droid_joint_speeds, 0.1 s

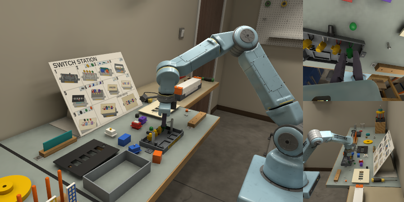R joints 21 38 61 103 -58 73 -173, 511 170 51, 0 0 -100, 45 -89 0, 18. Torso joints 404. Camera 125 903 437, 49 -80 -34, -84 -54 5

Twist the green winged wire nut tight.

[0.11, 0.32, 0.40, 0.06, -0.50, 0.23, 0.17, 0.75, -0.004]
